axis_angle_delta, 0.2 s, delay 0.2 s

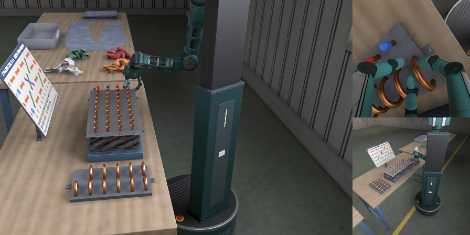R 348 236 60, 24 -6 -97, -96 14 -25, 29, tips 0 -23 152, 20 12 152, -20 11 152. Base. Camera -1284 1243 869, 68 -57 -46, -62 -78 3

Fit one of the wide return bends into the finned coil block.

position: 0.0 -0.4 -1.7; rotation: 0.65 -0.64 0.40 0.1; gripper: 3.0; thumb: 0.0 0.0 0.0; index: 0.1 0.0 0.0; middle: -0.1 0.0 0.0
base: 0.0 0.0 0.0
